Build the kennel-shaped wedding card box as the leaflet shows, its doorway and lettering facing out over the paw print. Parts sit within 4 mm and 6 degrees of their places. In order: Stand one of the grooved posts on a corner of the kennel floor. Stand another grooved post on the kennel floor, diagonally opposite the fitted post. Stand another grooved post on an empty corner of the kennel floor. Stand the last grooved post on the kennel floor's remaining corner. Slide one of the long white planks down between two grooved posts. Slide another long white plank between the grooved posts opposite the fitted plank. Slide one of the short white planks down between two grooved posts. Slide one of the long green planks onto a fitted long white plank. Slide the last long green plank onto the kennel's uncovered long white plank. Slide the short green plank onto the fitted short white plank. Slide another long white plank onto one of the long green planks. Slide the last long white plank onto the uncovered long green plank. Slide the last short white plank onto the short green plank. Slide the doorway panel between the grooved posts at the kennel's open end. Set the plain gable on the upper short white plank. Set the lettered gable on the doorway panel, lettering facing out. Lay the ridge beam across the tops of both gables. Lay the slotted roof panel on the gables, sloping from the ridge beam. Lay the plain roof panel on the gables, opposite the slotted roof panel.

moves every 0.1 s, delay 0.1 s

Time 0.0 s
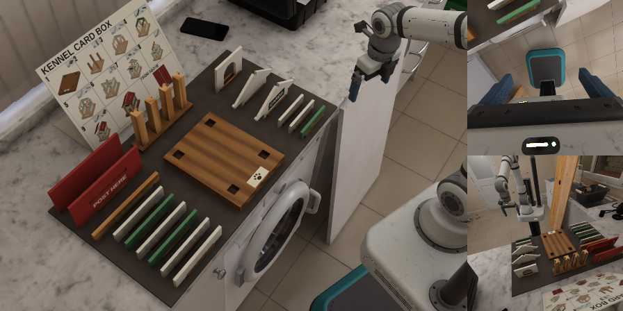C554 R594748484500600500583499556110e638652410

hold
R500497500
R500490500e500491500
R500482500e500482500
R500476500e500478499
R500475500e501479499
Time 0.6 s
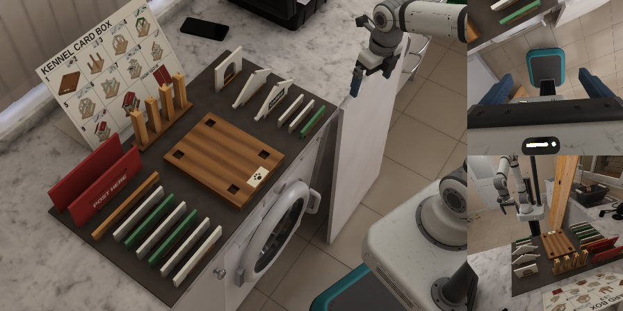C554 R594742484500600500583499556110e639649410

R500478500e500479499
R500483500e499479501
R500490500e499484502
hold
hold
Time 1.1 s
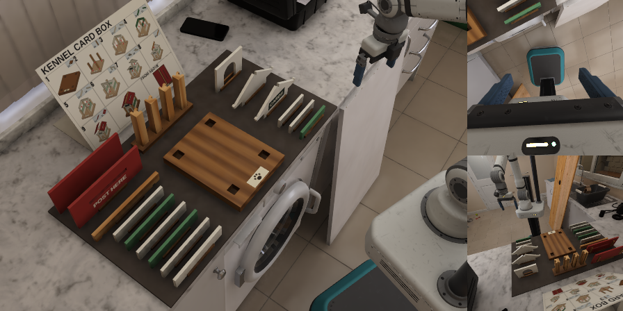C554 R594733484500600500583499556110e638638410

hold
hold
hold
B498500503
B493500512
B487500525
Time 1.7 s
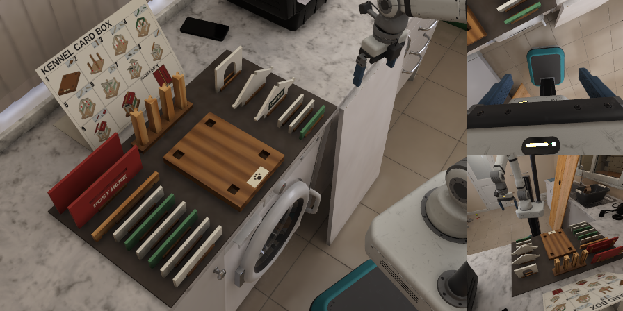C554 R594733484500600500583499556110e639638410

R501499498 B480500541
B475500556
R499500499 B469499571
B464498585
B460498595
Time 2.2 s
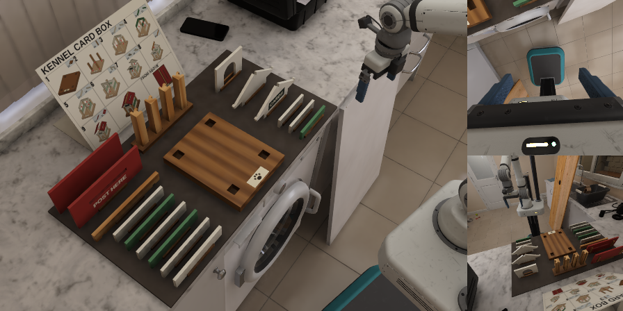C554 R592734469501600500576499564110e645638400

B458498605
R498500499 B457497615
R499500499500499500500 B455495619
B457495619
B460496618
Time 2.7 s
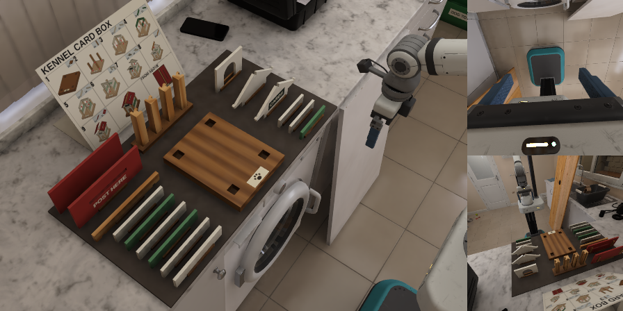C554 R592733434500600501558499582110e659638381

B460493613
B459488596
R509497505 B466494575
B473497561
R493503497 B479493543
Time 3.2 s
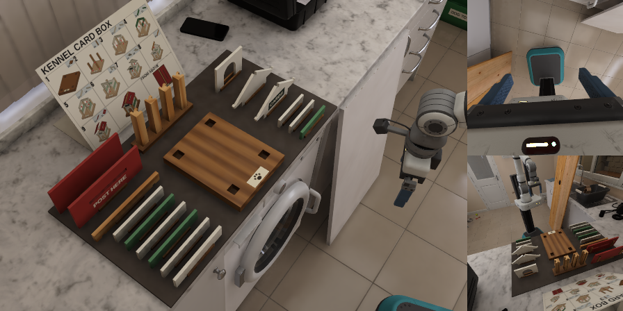C554 R595733396499600500529500596110e674638365

R503500505500501500500 B486492528
R504499505 B495493518
B501492508
R496501500 B505492502
B509492499
